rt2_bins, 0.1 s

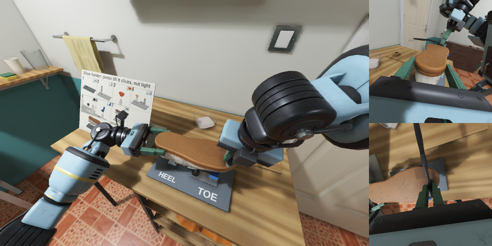R 413 -149 172, 29 4 -96, -45 -87 -17, 12. L 514 34 141, -23 -97 -1, -97 23 -2, 75. Base. Camera 215 -7 466, 77 -7 -64, -8 -100 0

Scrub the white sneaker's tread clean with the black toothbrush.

0 134 124 128 128 128 128 255 128 128 128 128 128 128 102 128 128 128
